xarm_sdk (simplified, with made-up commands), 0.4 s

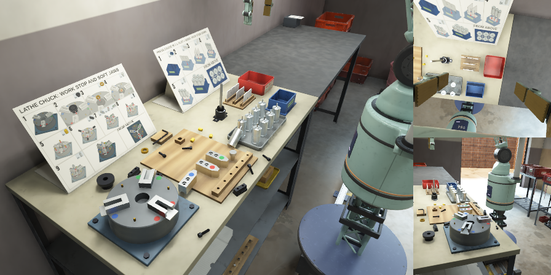R 666 -113 363, 0 0 -100, 0 -100 0, 176. Base. Camera 94 1132 701, 45 -67 -58, -83 -56 1
arm.set_servo_cartesian([666.3, -113.2, 363.0, -180.0, 0.0, 0.0])
arm.set_gripper_position(850)
base.move(0.0, 0.0, 0.0)

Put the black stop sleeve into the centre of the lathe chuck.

arm.set_servo_cartesian([666.3, -113.3, 343.5, -180.0, 0.0, 0.0])
base.move(0.0, -0.4, 0.0)
